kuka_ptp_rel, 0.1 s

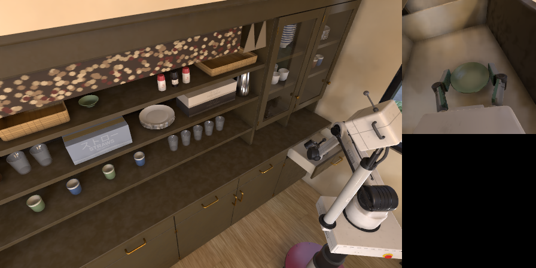R joints -5 79 157 -52 69 74, 833 -109 785, 43 -70 -57, -85 -53 0, 89. Torso joints 450. Base. Camera -742 853 2272, 75 6 -66, 8 -100 1

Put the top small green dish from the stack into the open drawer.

PTP_REL {A1 0.01, A2 0.39, A3 0.06, A4 0.00, A5 0.00, A6 -0.01}
GRIP(81.4)
